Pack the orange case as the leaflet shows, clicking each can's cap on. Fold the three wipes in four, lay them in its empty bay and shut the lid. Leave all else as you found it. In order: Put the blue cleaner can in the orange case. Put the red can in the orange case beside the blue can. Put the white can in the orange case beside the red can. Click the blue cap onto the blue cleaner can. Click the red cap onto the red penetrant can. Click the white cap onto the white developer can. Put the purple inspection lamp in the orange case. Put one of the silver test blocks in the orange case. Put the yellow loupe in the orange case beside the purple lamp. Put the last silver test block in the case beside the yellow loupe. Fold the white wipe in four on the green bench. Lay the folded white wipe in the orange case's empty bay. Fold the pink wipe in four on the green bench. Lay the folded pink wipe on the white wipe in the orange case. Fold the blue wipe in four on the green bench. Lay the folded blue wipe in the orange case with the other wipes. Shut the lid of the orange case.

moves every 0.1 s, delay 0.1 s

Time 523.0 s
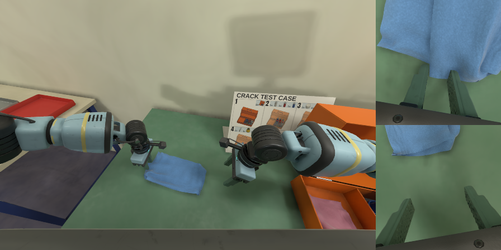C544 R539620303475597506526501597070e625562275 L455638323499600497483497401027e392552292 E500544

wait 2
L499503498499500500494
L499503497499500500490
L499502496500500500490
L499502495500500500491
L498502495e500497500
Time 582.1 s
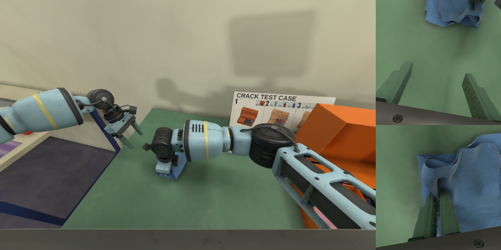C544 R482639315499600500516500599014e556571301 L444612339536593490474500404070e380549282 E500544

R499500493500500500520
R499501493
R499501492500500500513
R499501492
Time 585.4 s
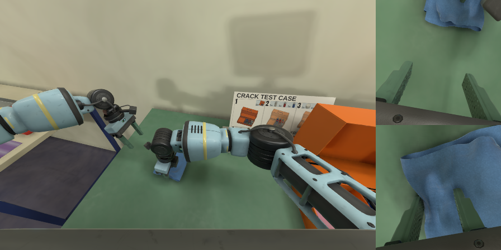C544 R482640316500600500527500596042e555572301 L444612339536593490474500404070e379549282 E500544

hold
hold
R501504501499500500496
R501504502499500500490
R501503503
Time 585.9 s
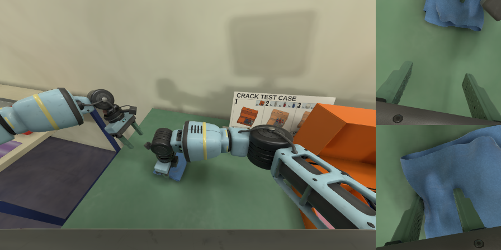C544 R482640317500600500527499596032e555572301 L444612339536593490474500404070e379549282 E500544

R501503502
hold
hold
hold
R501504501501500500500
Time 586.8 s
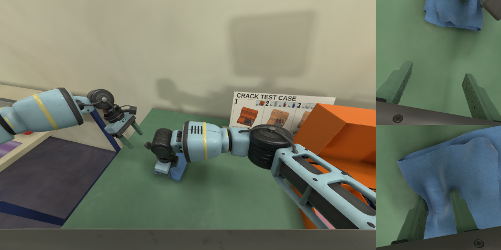C544 R482640317500600503527497596032e555571301 L444612339536593490474500404070e379549282 E500544

R501504502501500499493
R501504503
R501504503500500500497
hold
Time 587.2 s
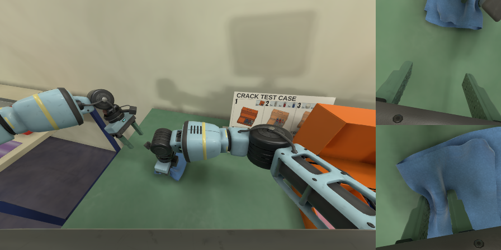C544 R482640318501600503527497596022e555571301 L444612339536593490474500404070e379549282 E500544

hold
hold
R502504503501500500496
R502504504501500500490
R502504504
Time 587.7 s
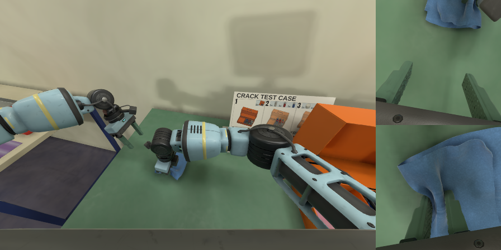C544 R483640319501600504527496596013e555571301 L444612339536593490474500404070e379549282 E500544

R502504503501500500496
R502504504
R502504504501501500495
R502504504501501500495
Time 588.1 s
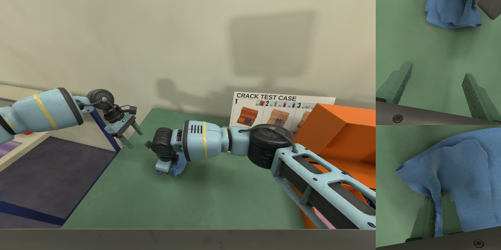C544 R483640319501600504527495596010e555571301 L444612339536593490474500404070e380549282 E500544

R502504504
hold
R501504502
hold
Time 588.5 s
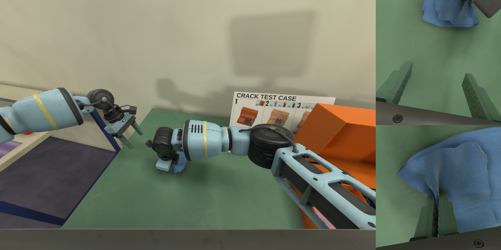C544 R483640321501600505527495596004e555571301 L444612339536593490474500404070e379549282 E500544

hold
R501497502499500500500
R502490503498500500500
R501485503498500500500
R501484502497500500500e501489503
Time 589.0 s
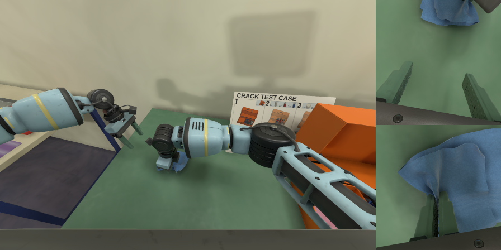C544 R484637321501600503527497596004e556569301 L444612339536593490474500404070e379549282 E500544

R500484502497500501500
R501485503498500501500
R501491501
hold
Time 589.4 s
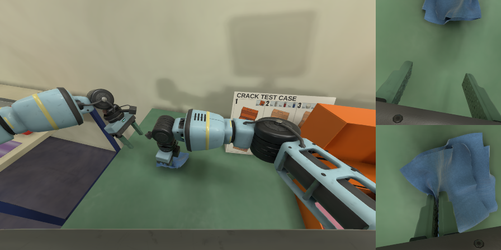C544 R484631322500600500528500596004e556566302 L444612339536593490474500404070e379549282 E500544

hold
hold
R501495502
R502488503499499500500
R503481506
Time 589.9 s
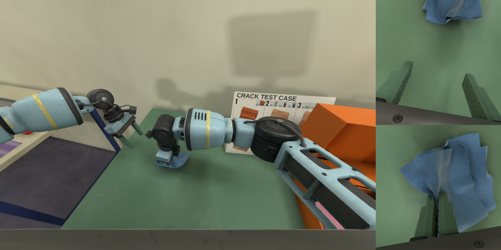C544 R484629322500600500527500596004e557564302 L444612339536593490474500404070e379549282 E500544

R504477507
R505474507500499499500
R505473508
R505474507
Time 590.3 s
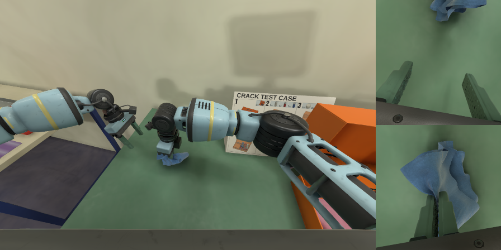C544 R486618325500600499526501597004e558559303 L444612339536593490474500404070e379549282 E500544

R506474506e505483502
R509475502500499500500
R511476499
R514477496
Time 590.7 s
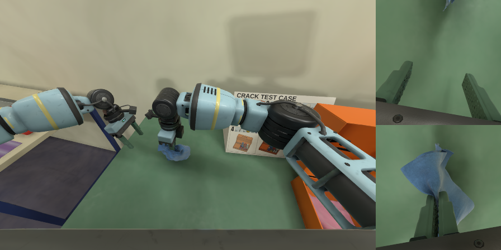C544 R489607327500600499525501597004e562553304 L444612339536593490474500404070e380549282 E500544

R516478494
R517478494
R517478494
R516477493
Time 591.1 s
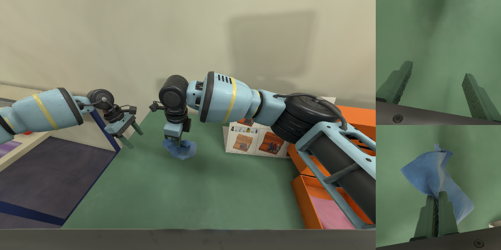C544 R496597325500600499525501597004e569548304 L444612339536593490474500404070e379549282 E500544

R516478493
R513483495500500499500
R509488496
R505494498
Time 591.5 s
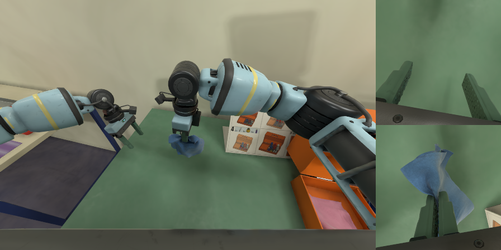C544 R501589322500600500525500597004e574545304 L444612339536593490474500404070e379549282 E500544

hold
hold
hold
hold
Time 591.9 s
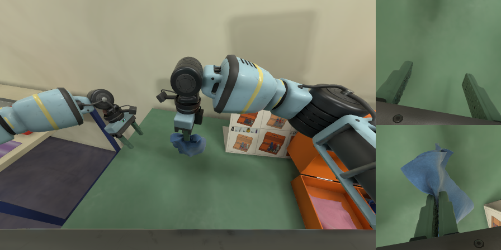C544 R502588322500600499525501597004e575544304 L444612339536593490474500404070e379549282 E500544

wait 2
B500500498
B500500489
B500500473
B500500457
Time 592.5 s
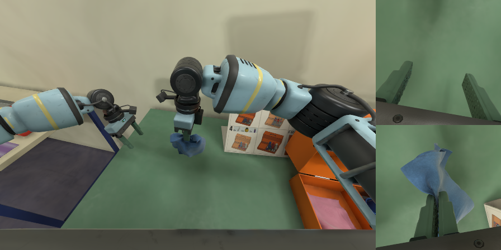C544 R502588322501600499525501597004e575544304 L444612339536593490474500404070e380549282 E500544

B500500445
B500500436
B500500431
B500500432
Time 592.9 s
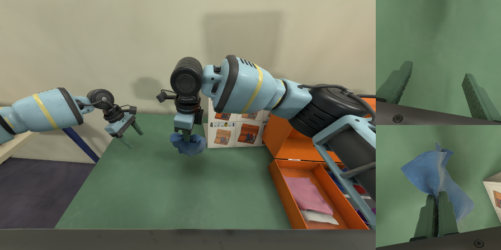C544 R502588322500600499525501597004e575544303 L444612339536593490474500404070e380549282 E500544

B500500438
B500500447
B500500459
B500500475
